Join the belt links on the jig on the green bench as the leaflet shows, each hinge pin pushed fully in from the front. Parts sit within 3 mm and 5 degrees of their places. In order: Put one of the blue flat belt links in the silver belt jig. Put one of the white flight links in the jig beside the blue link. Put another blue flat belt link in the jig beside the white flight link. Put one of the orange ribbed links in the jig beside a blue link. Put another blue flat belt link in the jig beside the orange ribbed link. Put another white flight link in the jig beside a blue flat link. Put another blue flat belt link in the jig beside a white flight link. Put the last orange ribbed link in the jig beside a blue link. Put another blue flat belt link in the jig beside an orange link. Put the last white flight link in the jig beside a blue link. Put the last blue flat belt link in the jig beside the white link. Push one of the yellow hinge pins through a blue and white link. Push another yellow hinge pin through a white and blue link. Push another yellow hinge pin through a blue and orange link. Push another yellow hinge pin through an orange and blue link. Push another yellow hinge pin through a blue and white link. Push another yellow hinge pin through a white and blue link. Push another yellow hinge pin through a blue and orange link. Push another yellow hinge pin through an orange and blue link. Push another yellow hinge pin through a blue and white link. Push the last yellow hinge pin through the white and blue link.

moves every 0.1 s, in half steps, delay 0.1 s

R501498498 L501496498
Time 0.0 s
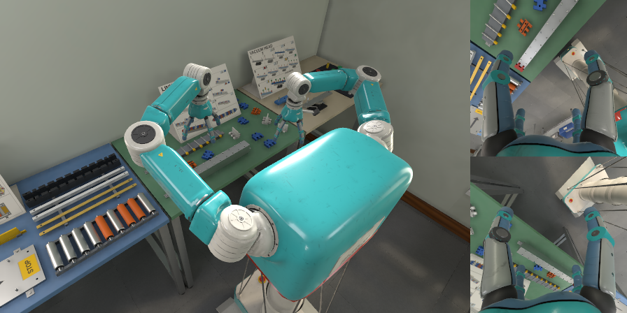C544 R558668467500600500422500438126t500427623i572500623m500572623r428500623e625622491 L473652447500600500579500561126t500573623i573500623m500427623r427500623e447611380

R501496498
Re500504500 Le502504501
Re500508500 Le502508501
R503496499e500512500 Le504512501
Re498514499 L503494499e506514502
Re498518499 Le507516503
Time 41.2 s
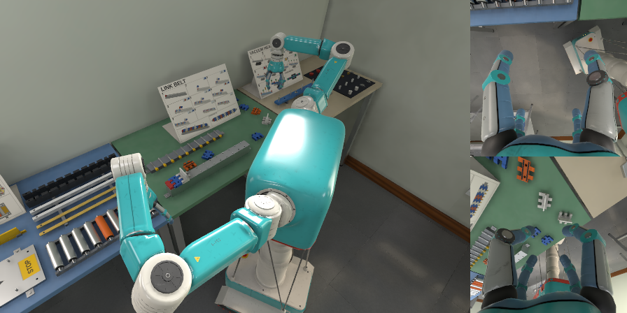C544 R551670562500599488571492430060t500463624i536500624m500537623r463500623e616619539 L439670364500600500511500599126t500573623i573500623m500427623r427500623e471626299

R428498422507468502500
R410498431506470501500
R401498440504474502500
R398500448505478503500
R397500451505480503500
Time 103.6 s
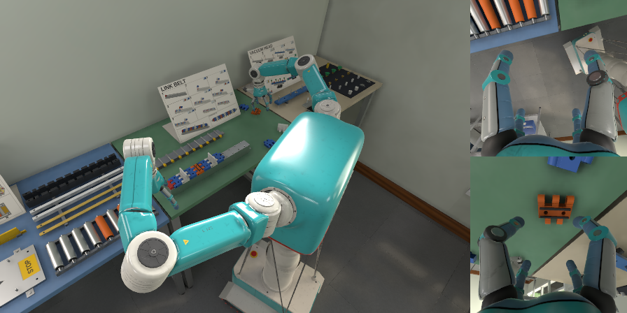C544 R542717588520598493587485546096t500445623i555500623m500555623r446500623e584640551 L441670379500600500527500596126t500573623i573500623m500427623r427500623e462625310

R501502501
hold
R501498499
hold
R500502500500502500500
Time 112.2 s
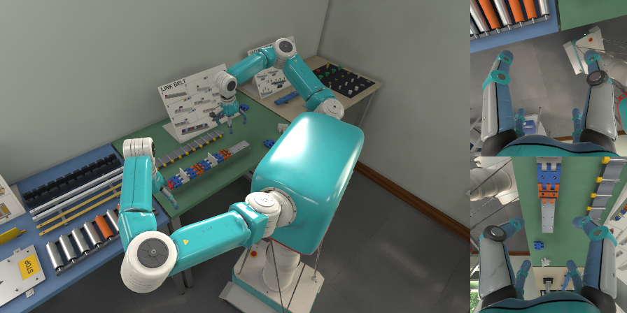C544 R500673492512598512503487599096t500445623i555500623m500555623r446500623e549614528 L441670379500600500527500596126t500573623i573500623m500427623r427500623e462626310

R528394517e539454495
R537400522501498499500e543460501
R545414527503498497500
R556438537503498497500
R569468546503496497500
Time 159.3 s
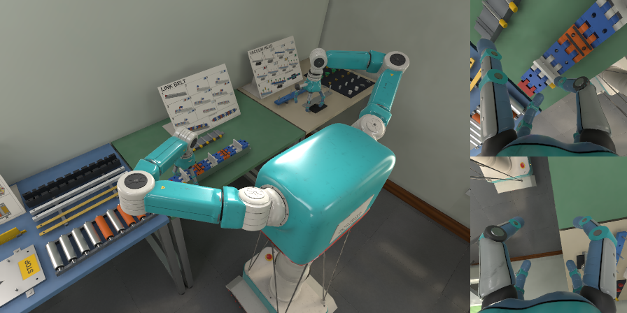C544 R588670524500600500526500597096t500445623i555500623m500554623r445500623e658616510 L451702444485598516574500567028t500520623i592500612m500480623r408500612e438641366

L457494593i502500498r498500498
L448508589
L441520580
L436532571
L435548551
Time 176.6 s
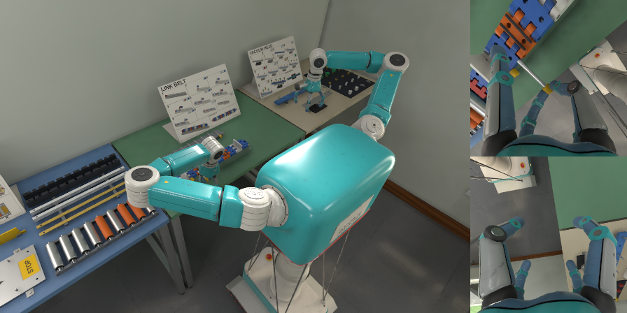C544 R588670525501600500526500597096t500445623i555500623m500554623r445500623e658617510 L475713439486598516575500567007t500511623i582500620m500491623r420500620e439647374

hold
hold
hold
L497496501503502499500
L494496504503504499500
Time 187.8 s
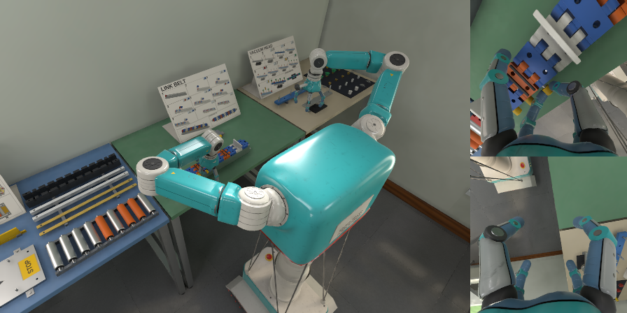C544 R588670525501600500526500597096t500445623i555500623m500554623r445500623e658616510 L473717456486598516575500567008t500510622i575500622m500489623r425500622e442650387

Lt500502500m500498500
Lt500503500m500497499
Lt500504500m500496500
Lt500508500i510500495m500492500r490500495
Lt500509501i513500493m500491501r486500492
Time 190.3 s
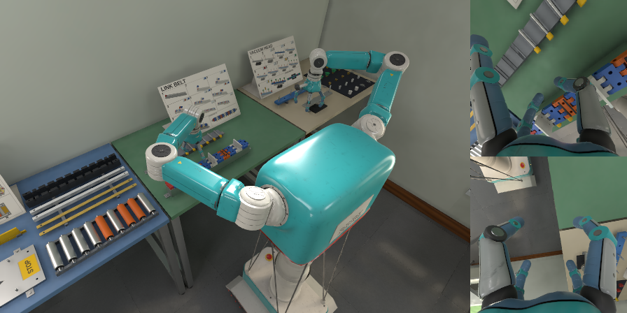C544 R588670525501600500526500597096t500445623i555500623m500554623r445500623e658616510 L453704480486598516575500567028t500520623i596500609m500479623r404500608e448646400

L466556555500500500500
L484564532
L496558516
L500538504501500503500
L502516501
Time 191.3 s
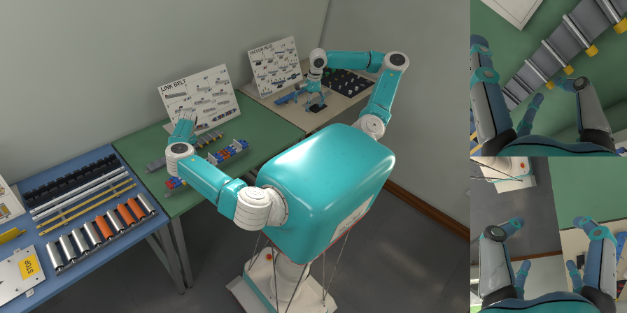C544 R588670525501600500526500597096t500445623i555500623m500554623r445500623e658616510 L446721493486598516575500567028t500520623i596500609m500479623r404500608e457657413

L502512494
L502520494
L502520496t500496500m500505500
L500514500t500495500m500506500
Lt500495500
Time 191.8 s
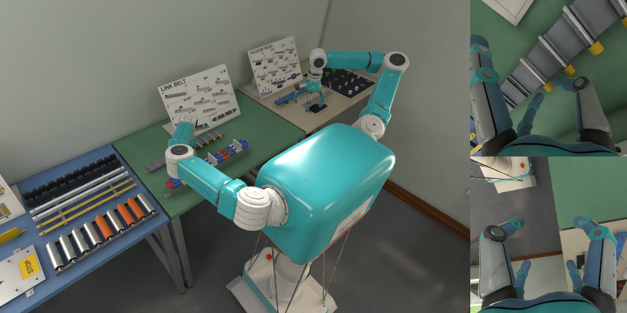C544 R588670525501600500526500597096t500445623i555500623m500554623r445500623e658616510 L446725492486598515575500567026t500520623i596500609m500480623r404500608e457659412

Lt500495500m500506500
Lt500495500m500506500
Lt500495500m500506500
L500496500m500506499
Lt500499499m500503499
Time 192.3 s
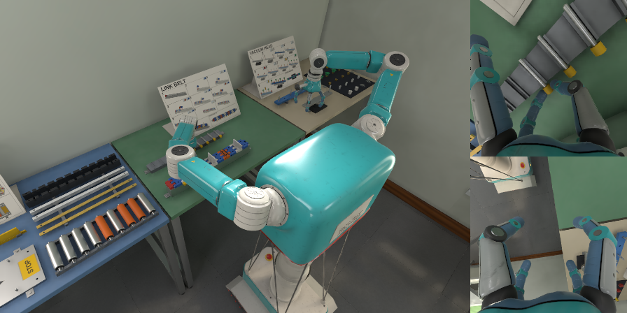C544 R588670525501600500526500597096t500445623i555500623m500554623r445500623e658616510 L446726493486598516575500567011t500512624i596500609m500488624r404500608e458660413

Lt500494496i499500501m500510494r502500501
Lt500488493i495500504m500516490r505500504
Lt500485492m500520487r505500504
Li495500504m500519488r505500504
Li495500504r505500504
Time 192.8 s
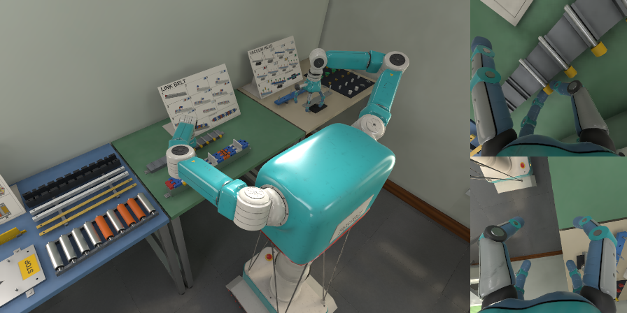C544 R588670525501600500526500597096t500445623i555500623m500554623r445500623e658616510 L445725493486598516575500567008t500511623i593500611m500490623r407500611e458659413

L501494498i495500504r505500504
L503482499i494500504r506500504
L503464497i494500504r506500504
L504438495i494500504r506500503
L508416490i494500503r506500503
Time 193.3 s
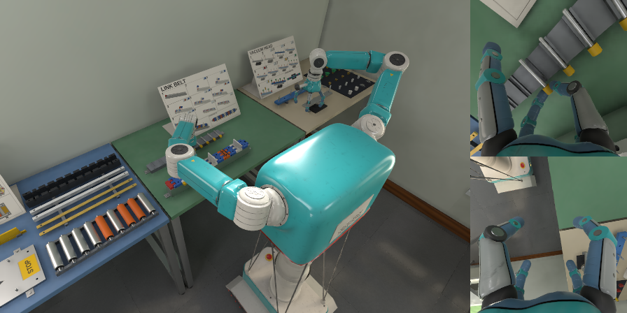C544 R588670525501600500526500597096t500445623i555500623m500554623r445500623e658616510 L446722493486598516575500567007t500511623i585500617m500490623r415500617e457658412

L518404482i495500503r506500503
L529404473
L539416464i496500502r504500502
L550438453i498500501r503500502
L561464443
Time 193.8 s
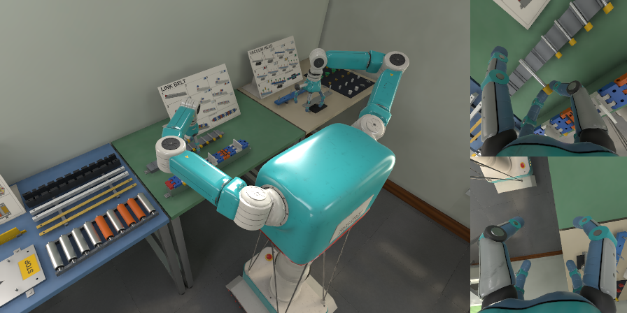C544 R588670525501600500526500597096t500445623i555500623m500554623r445500623e658616510 L451700487486598516575500567007t500511623i579500621m500490623r422500621e452645406

L567484437i499500500
L573496433500500500500e481482462
L577498428
L577496428i499500501
L575500429
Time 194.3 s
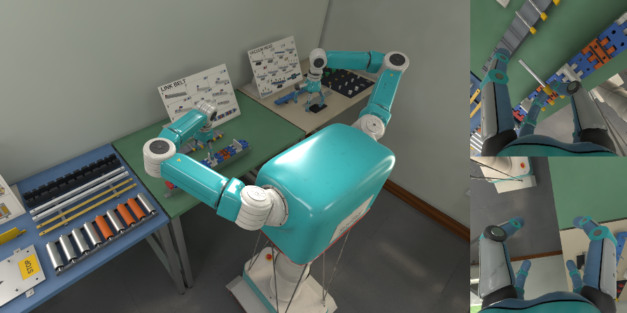C544 R588670525501600499526500597096t500445623i555500623m500554623r445500623e658616510 L470695470485598516575500567007t500511623i576500621m500490623r424500622e446639396

L571514434
L563532442
L551556454500500500500i501500499
L541576465
L525574476
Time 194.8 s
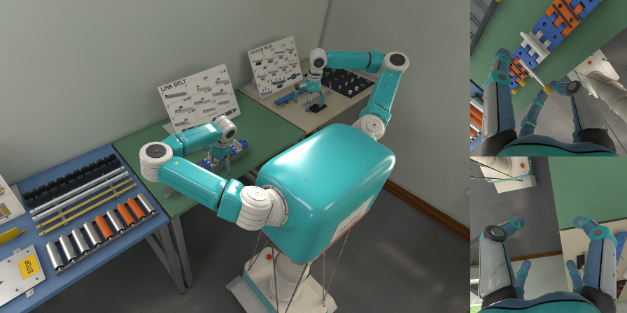C544 R588670525501600500526500597096t500445623i555500623m500554623r445500623e658616510 L487702454485598516575500567007t500511623i576500622m500490623r424500622e445641393

L512562486i499500500
L507540494
L503520499
L500508500
hold
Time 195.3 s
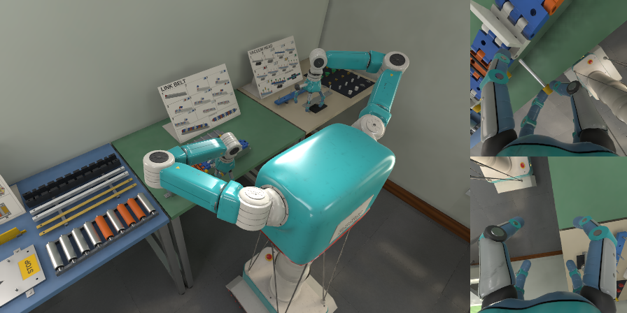C544 R588670525501600500526500597096t500445623i555500623m500554623r445500623e658616510 L490717451485598516575500567007t500511623i575500622m500490623r424500622e445650395

hold
L501496498
hold
L499496502501498498500
L496496505501494498500
L492496508
L492496508
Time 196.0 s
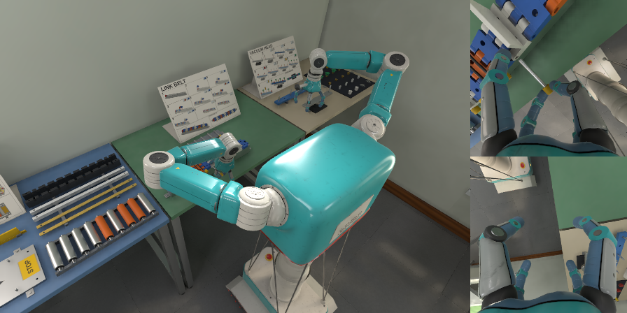C544 R588670525501600500526500597096t500445623i555500623m500554623r445500623e658616510 L490717452486598516573499568007t500511623i575500622m500490623r424500622e445650394

L496498505
L499498502
hold
hold
L495498507
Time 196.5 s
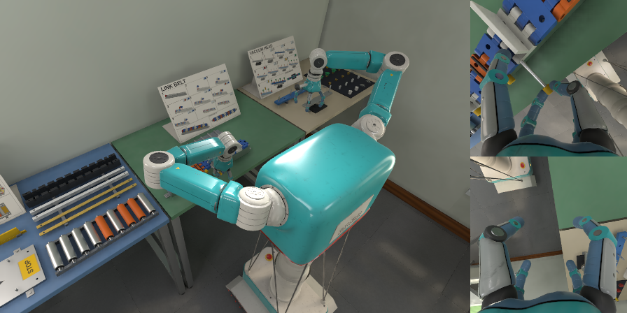C544 R588670525501600500526500597096t500445623i555500623m500554623r445500623e658616510 L489717453486598516573499569007t500511623i575500622m500490623r424500622e445651394

L488498512
L482498518
L478498521e501492503
L479498524502500501500
L479496526
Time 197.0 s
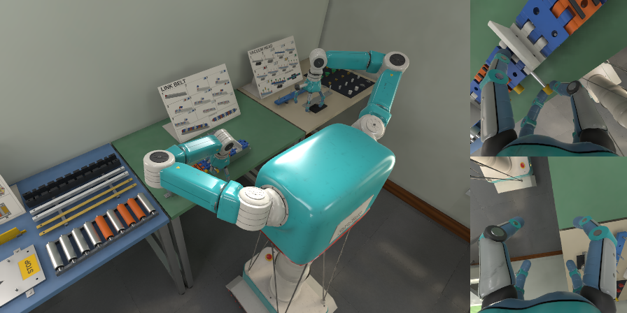C544 R588670525501600500526500597096t500445623i555500623m500554623r445500623e658616510 L484717457486598516573499568007t500511623i575500622m500490623r424500622e445650395

L479496524
L481498520t500489494m500514492
L488498512t500496498m500505498
Lt500501500m500499500
L500496500t500502500m500498500
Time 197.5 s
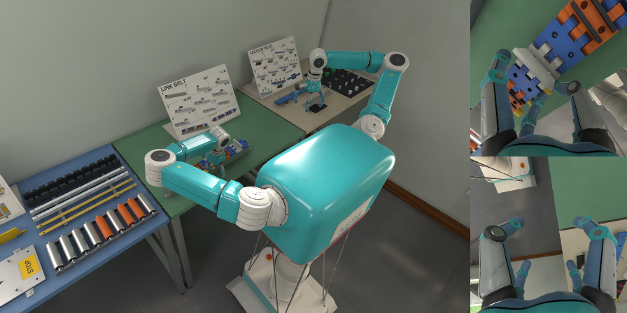C544 R588670525501600500526500597096t500445623i555500623m500554623r445500623e658617510 L480717463486598517573499568009t500511623i575500622m500489624r424500622e446650396

Lt500504500m500497499
Lt500504500m500497500
Lt500507500i510500495m500492500r490500495
L501498498i512500494m500493500r488500493
Li512500493r489500493
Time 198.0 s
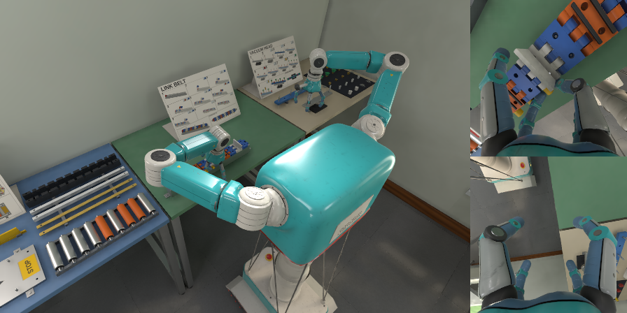C544 R588670525501600500526500597096t500445623i555500623m500554623r445500623e658617510 L480717463485598517573499568021t500518623i580500620m500484623r419500620e446650396

Li511500492r492500495
Li510500493r491500493
Li508500494m500498501r492500494
Lm500497501r494500495
hold
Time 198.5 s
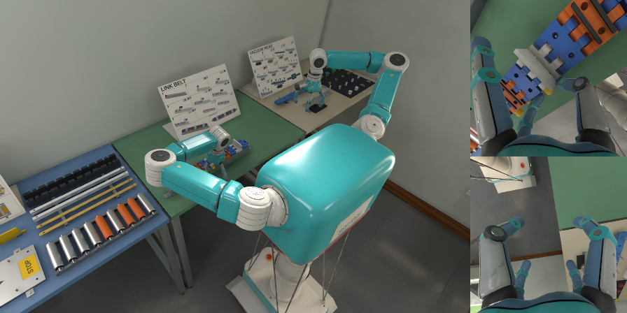C544 R588670525501600500526500597096t500445623i555500623m500554623r445500623e658617510 L480717463485598517573499568026t500520623i595500609m500481623r406500610e446650396

hold
Lm500497501r499500499
hold
L502498496
L506496492m500497500
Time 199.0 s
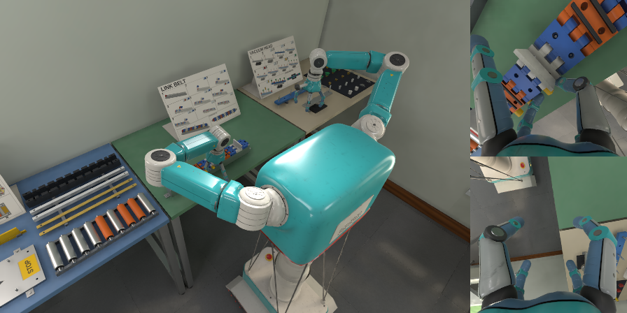C544 R588670525501600500526500597096t500445623i555500623m500554623r445500623e658617510 L480717463485598517573499568026t500520623i596500609m500481623r405500610e446650396

L509488489m500497500
L505474493500500500500m500497500
L498456504m500500501
L491436516m500502500
L479428530
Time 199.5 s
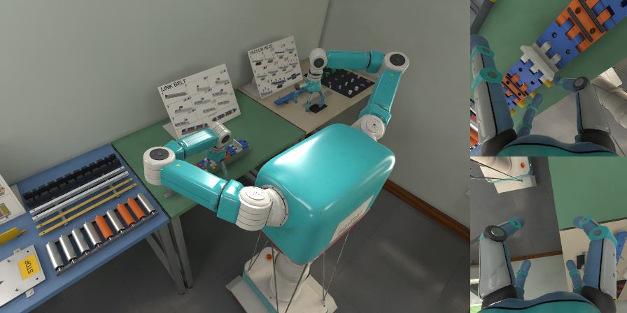C544 R588670525501600500526500597096t500445623i555500623m500554623r445500623e658617510 L480711462485598516573499568030t500520623i596500609m500478624r405500610e445647395

L464430550
L453444567498502499500
L446462577
L442478582
L440490583
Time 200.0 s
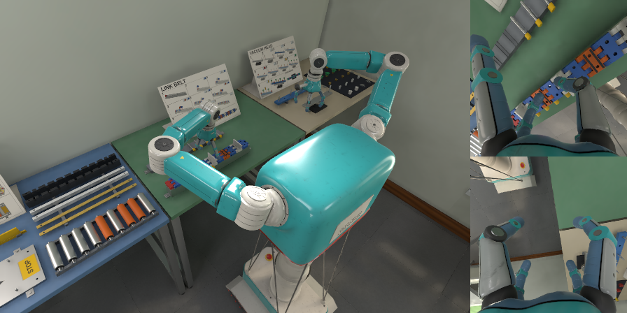C544 R588670525501600500526500597096t500445623i555500623m500554623r445500623e658617510 L469697479486598515574500568028t500520623i596500609m500480623r405500610e449641401

L442494578501502503500
L450498568
L463508554500502500500
L475528535
L485554522
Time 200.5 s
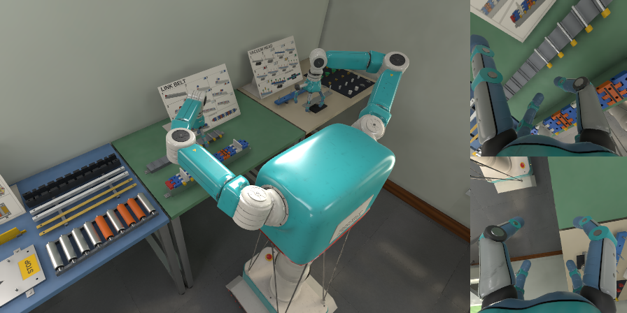C544 R588670525500600500526500597096t500445623i555500623m500554623r445500623e658617510 L456698497487598515574500567028t500520623i596500609m500480623r405500610e459644415

L490578513
L494584510
L496574505
L499552502
L501528498
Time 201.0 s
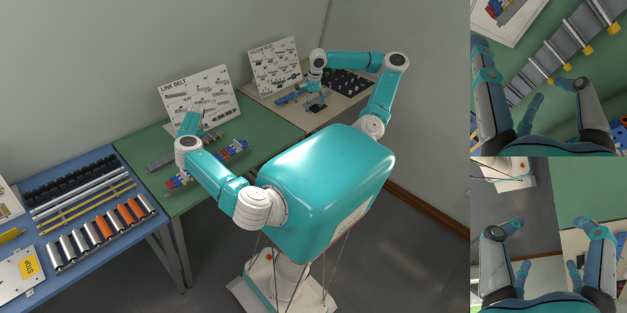C544 R588670525501600500526500597096t500445623i555500623m500554623r445500623e658617510 L454718500487598515575500567028t500520623i596500609m500480623r405500610e464655419

L501512498
hold
hold
hold
L502504496
L504512495
